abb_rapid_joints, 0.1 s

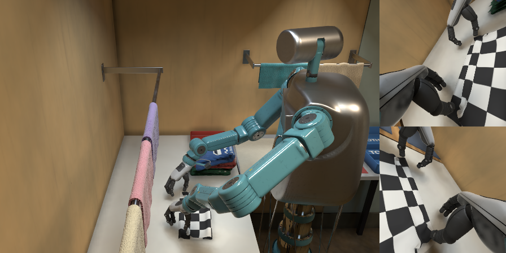R joints 36 4 -43 63 29 -48 -10, 529 -9 32, 4 1 -100, 73 68 3, 49, tips 15 15 124, 21 79 125, 4 79 125. L joints 65 46 -105 94 20 -34 69, 472 203 39, 1 0 -100, -93 36 -1, 44, tips 15 -18 124, 21 -77 126, 4 -77 126. Torso joints 394. Base. Camera 220 1208 986, 18 -88 -45, -98 -21 0
T_ROB_R: MoveAbsJ [35.9,3.9,-42.5,63.3,29.0,-47.6,-10.3], vmax, fine, tool0;
T_ROB_R: g_MoveTo 49.0;
T_ROB_R: Set_thumb [14.6,15.0,124.1];
T_ROB_R: Set_index [21.1,78.8,125.4];
T_ROB_R: Set_middle [3.8,79.1,125.4];
T_ROB_L: MoveAbsJ [64.6,45.8,-105.3,94.2,20.5,-33.8,69.3], vmax, fine, tool0;
T_ROB_L: g_MoveTo 43.7;
T_ROB_L: Set_thumb [15.5,-18.2,124.4];
T_ROB_L: Set_index [21.0,-76.5,125.6];
T_ROB_L: Set_middle [3.9,-77.3,125.6];
Set_torso [393.8];
Set_base [0.0,0.0,0.0];

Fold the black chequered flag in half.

T_ROB_R: MoveAbsJ [36.1,3.6,-42.5,62.6,28.5,-46.0,-10.6], vmax, fine, tool0;
T_ROB_R: g_MoveTo 49.4;
T_ROB_R: Set_thumb [14.7,14.7,124.1];
T_ROB_R: Set_index [21.1,79.1,125.4];
T_ROB_R: Set_middle [3.8,79.2,125.4];
T_ROB_L: MoveAbsJ [65.0,46.5,-104.4,96.2,21.4,-36.8,70.5], vmax, fine, tool0;
T_ROB_L: g_MoveTo 41.2;
T_ROB_L: Set_thumb [15.3,-20.5,123.8];
T_ROB_L: Set_index [21.0,-73.1,125.1];
T_ROB_L: Set_middle [3.9,-75.3,125.1];
